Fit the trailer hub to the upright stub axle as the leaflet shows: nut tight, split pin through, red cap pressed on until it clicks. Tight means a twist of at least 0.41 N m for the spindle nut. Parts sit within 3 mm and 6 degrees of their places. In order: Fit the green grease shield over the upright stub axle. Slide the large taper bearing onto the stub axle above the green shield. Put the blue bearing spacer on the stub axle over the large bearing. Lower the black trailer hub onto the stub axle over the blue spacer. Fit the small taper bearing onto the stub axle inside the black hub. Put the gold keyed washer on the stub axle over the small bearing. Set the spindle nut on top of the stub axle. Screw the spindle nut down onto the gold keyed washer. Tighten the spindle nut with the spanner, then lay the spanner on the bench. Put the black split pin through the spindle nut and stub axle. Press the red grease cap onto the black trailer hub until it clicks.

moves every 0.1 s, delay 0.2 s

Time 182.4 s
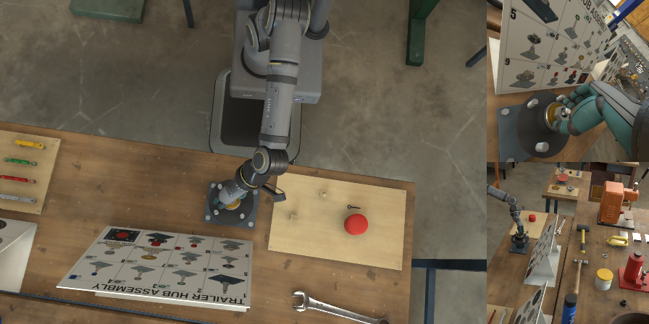C577 R492764291500600501415500447033t513516604i518562605m503562606e523697380

R498498500499441499500e473496515
R497498499498443500500e469500507
R496497499498448500500
R498497498498457499500
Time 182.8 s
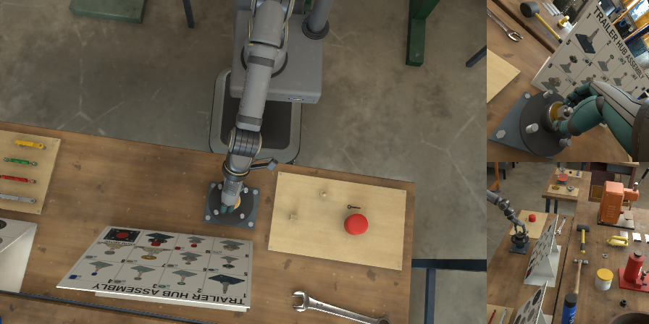C577 R493765291500600502462502408033t513516604i518562605m503562606e515693389

R499497498498468498500t500505500i500496500m500494499
hold
Rt500505500i500496500m500495500
Rt500504500i500496500m500495500
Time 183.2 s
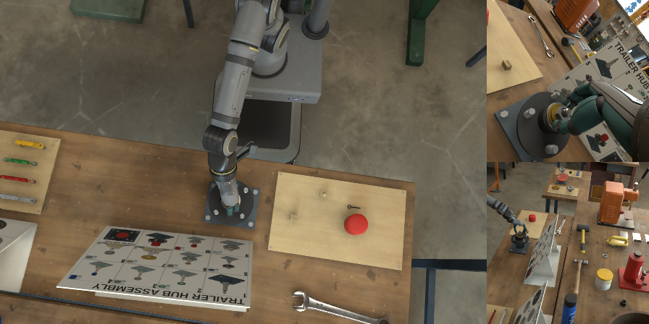C577 R492764291499600500515500401029t513518604i518560605m503559605e507694389

Rt499504500i500496500m500496500
Rt499499500i500496500
Ri500496500m500501500
Rt500507498i500497499m500497499
Rt501516496i499493498m500495498
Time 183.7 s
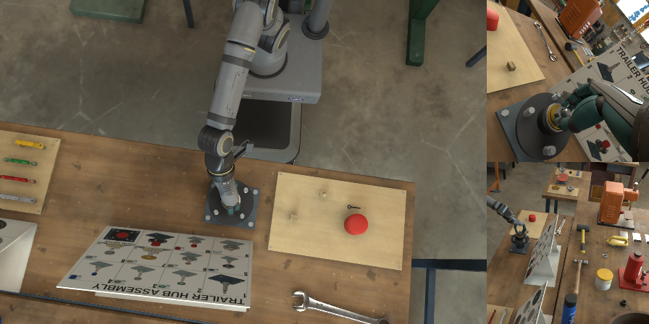C577 R492764291500600499519499402022t513521605i518555605m503555606e506694388

Rt501516496i499492497m500494498
Rt501513496
Ri500491497m500494498
Ri500492498
Rt500513497
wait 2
R499500500500513500500
R499500500501527500500
R499501500501541500500
